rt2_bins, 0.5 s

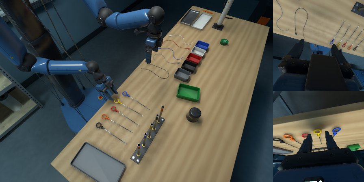R 460 -55 51, 50 -5 -86, 9 100 0, 45. L 618 163 275, 0 0 -100, 0 -100 0, 94. Camera 828 -449 844, -26 51 -82, 89 45 0

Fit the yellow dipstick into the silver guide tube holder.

0 129 129 126 127 127 129 133 128 128 128 128 128 128 0
